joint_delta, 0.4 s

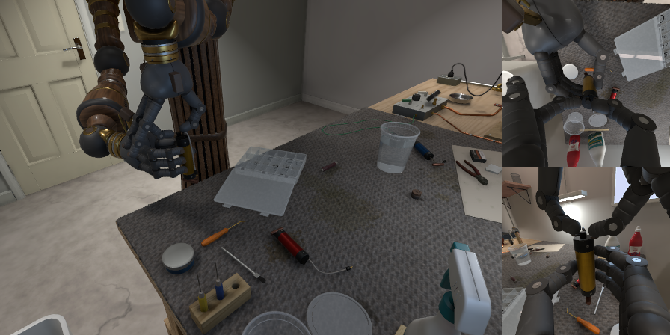R joints 36 -10 39 90 -60 -17, 715 89 249, 39 92 0, 92 -39 0, 22, tips 0 -21 144, 23 19 146, 0 19 146, -23 19 146. L joints 59 -14 44 -8 -104 -45, 716 85 297, -1 1 -100, -57 82 1, 13, tips 0 16 128, 23 -94 137, 0 -14 130, -23 -97 134. Torso joints 916. Camera 1251 217 543, -85 2 -53, 5 100 -4

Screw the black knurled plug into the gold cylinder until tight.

R499500501500500501485t500531484i500483493m500483494r500483494 L502504497509500975501t500500501i500495496m500500500r500495496
